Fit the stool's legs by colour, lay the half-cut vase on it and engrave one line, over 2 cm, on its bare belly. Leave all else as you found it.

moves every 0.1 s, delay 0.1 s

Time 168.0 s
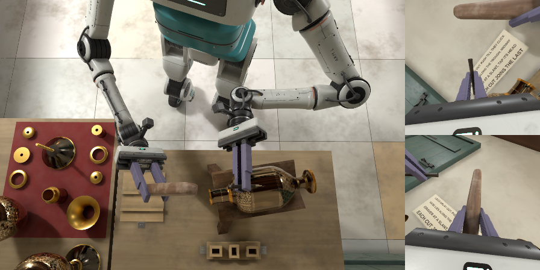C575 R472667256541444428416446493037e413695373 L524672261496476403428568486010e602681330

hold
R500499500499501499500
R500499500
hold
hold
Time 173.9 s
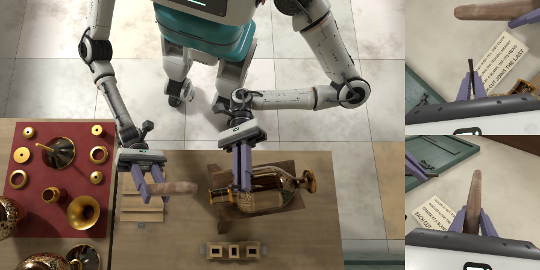C575 R471666256541441430415448494037e414694371 L523672261495474404428568486010e602681330

hold
R500500500500500499500
hold
R501500500 L501500500
R504502500499500500500 L505503501
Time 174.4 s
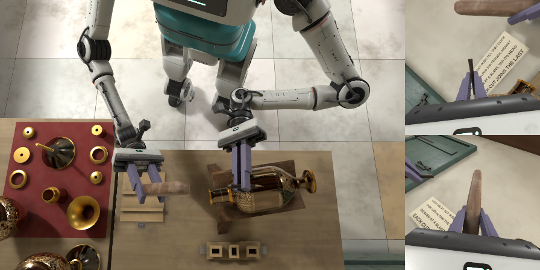C575 R471666255540441430415448494037e415695371 L524672261495474404428568486010e602681330

R517513501498499505500 L509506502499500500500
R562557504498498525500
R589585507498498538500 L503501500
R518517501500500507500
R434434495502501472500
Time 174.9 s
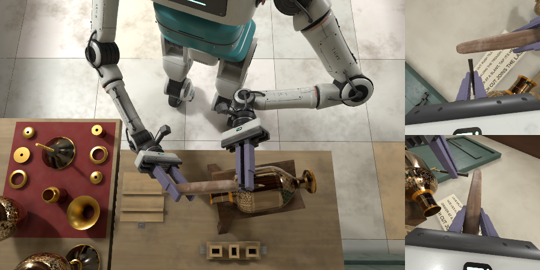C575 R494687257557453432434425495040e424695368 L527674261495473404429568484010e604680332

R428432495502500474500
R479480499500499494500
R552548503499499523500
R588583506499498538500
R517517501500500507500
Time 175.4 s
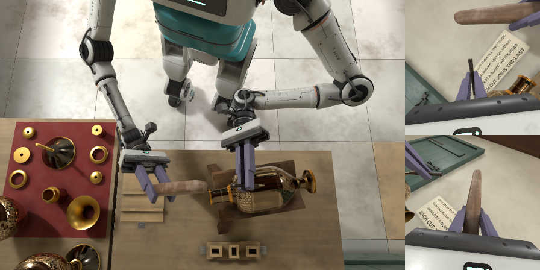C575 R483676256551447432424435494037e418694369 L526674261495473404428568485010e604680332

R432434494501501471500
R429433495502501473500
R480481500501500493500
R552549503499499522500
R588585506498498538500 L500500499
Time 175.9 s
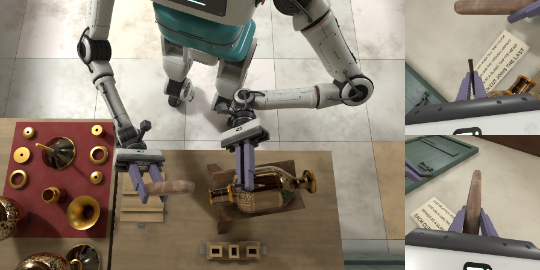C575 R476669256545443431419442494037e418694369 L526674261494473404428568485010e604680332

R518517501500500506500 L497497499
R432433494502502470500 L493494500
R429433495501501473500
R472474500500499490500 L498497500
hold
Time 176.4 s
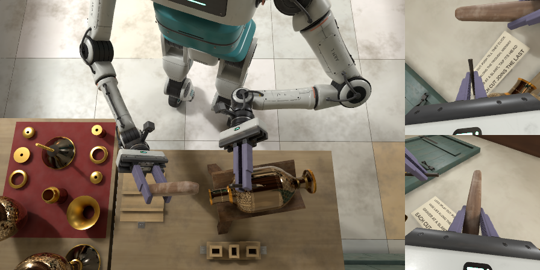C575 R472666256541440431415448494037e415694371 L524672261495473404428568485010e603681331

hold
hold
hold
R502501499499500500500 L502503500
R513511499498500505500 L503506500499500500500
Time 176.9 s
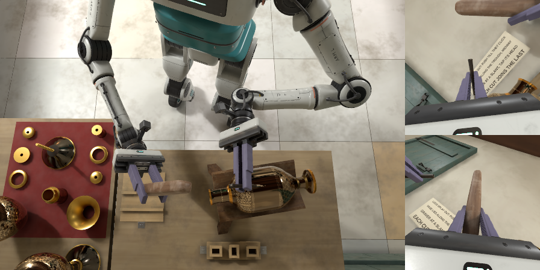C575 R472666256541440431415448494037e415694371 L525672261495473404428568485010e603681331

R559556502498499525500 L502505500
R587585506498498538500 L501502500
R517516501500500507500
R433434495502501471500
R429432495502500473500 L497501500500501500500
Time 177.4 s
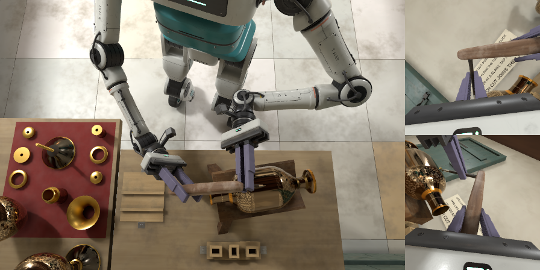C575 R486678256551447433425434495038e420694369 L526674261495472404429568484010e603681331

R480481499501499494500
R552549503499499523500
R587584506498499538500
R517517501500500507500
R432433495502501471500
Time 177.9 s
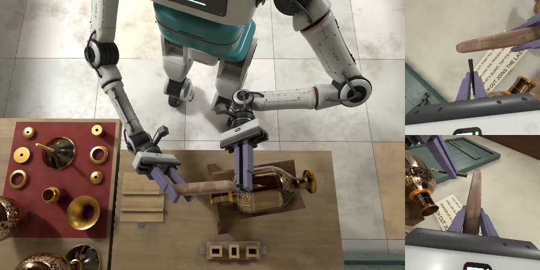C575 R493686256558453433434425495040e423694367 L526674261495472404429569484010e603681332

R428432495502500472500 L498500500
R480481499500499493500
R552549503499499522500
R588583506498499538500
R518517501500500507500 L497497499
